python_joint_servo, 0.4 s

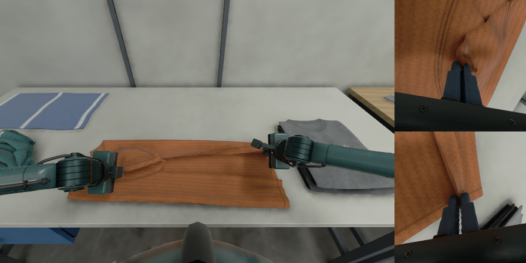R joints 70 56 -96 107 -149 53 -15, 541 -258 848, 64 0 -77, 77 -2 64, 5. L joints 76 66 -107 126 29 -59 -10, 446 256 860, 59 -1 -81, 81 -3 59, 3. Torso joints 401. Base. Head 0 42. Camera 113 0 1336, 74 0 -67, 0 -100 0
right.servo_j([1.218, 0.981, -1.683, 1.863, -2.601, 0.929, -0.259])
right.gripper.move(0.005)
left.servo_j([1.332, 1.152, -1.868, 2.203, 0.498, -1.029, -0.167])
left.gripper.move(0.003)
torso.move(0.401)
base.move(0.000, 0.000, 0.000)
head.move(0.001, 0.734)

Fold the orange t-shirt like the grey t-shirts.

right.servo_j([1.257, 0.980, -1.686, 1.859, -2.474, 0.954, -0.337])
right.gripper.move(0.020)
left.servo_j([1.358, 1.157, -1.863, 2.211, 0.585, -1.046, -0.210])
left.gripper.move(0.020)
head.move(0.001, 0.735)
